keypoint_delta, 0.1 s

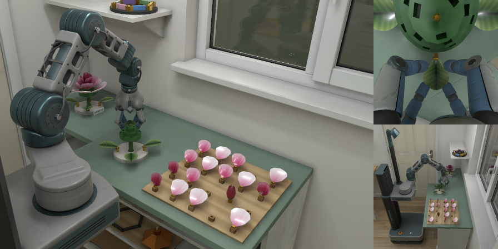R -196 688 1294, -3 98 17, -80 -13 58, 44, tips 0 -32 158, 33 0 158, 0 31 157, -31 0 157. Base. Camera 771, 2 47 88, 100 -4 0

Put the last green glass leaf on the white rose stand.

R500501497489498508513502491t500508498i489499496m502491497r508499497 B500500500
